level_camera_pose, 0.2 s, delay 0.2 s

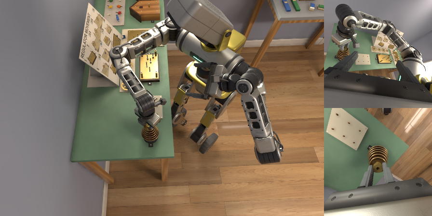R -71 955 416, 0 100 0, 76 0 -65, 26. L 116 712 500, -77 47 42, 28 -34 90, 110. Base. Camera 1118, -1 88 47, 100 1 0
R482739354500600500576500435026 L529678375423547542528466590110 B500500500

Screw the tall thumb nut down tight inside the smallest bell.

R482739354500600500499500400009
